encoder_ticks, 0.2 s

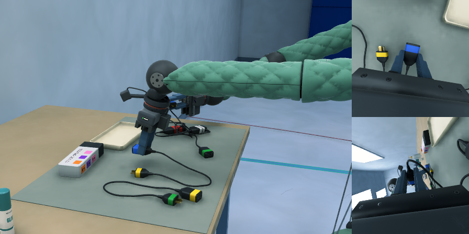R joints 65 -11 -86 65 -37 -12 11, 800 570 118, 44 90 0, 0 0 -100, 17. L joints 55 74 -57 77 -99 72 0, 789 801 50, 26 0 -97, 1 -100 0, 29. Torso joints 681. Camera 370 1745 458, 31 -90 -29, -94 -34 2
2790,1919,1075,2789,1622,1909,2174,17,2677,2892,1398,2919,921,2865,2053,29,681

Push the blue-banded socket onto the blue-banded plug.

2785,1915,1088,2771,1611,1925,2174,0,2707,2911,1389,2962,949,2894,1993,0,681
